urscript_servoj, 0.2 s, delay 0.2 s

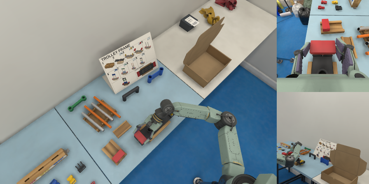R joints 60 78 -80 106 -62 68 -50, 712 119 109, 0 77 -64, 100 1 0, 75. Torso joints 604. Base. Camera 574 311 1142, 32 -33 -89, -68 -74 3
servoj([1.0444, 1.3642, -1.3980, 1.8449, -1.0837, 1.1825, -0.8718])
rq_move(96)
set_torso([0.604])
set_base([0.000, 0.000, 0.0000])

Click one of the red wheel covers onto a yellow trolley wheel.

servoj([1.0479, 1.3517, -1.4127, 1.8460, -1.0968, 1.1753, -0.8813])
rq_move(122)
set_base([0.000, 0.000, 0.0001])
